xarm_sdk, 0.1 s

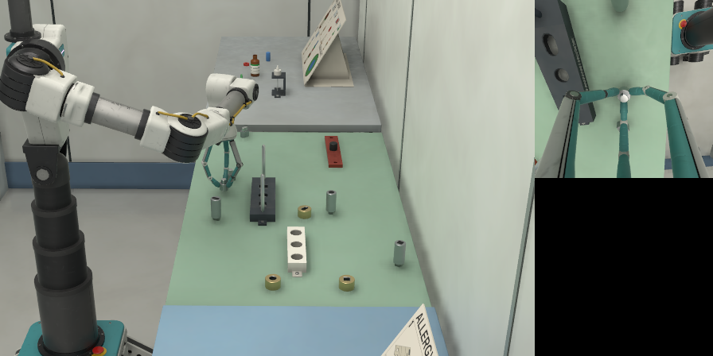R 462 149 39, 0 0 -100, -79 61 0, 20, tips 0 -17 199, 14 9 200, -14 8 199. Base. Camera 588 -2001 1109, 0 90 -44, 100 0 0
arm.set_servo_cartesian([462.3, 148.6, 38.6, 179.9, 0.2, -127.7])
arm.set_gripper_position(98)
arm.move_thumb(0.0, -16.5, 198.8)
arm.move_index(14.4, 9.1, 199.6)
arm.move_middle(-13.8, 8.0, 199.2)
base.move(0.0, 0.0, 0.0)

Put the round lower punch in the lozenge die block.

arm.set_servo_cartesian([507.7, 128.3, 68.9, 180.0, 0.0, -121.6])
arm.set_gripper_position(26)
arm.move_thumb(0.0, -5.5, 195.7)
arm.move_index(0.2, -0.9, 193.6)
arm.move_middle(1.2, -0.6, 193.7)
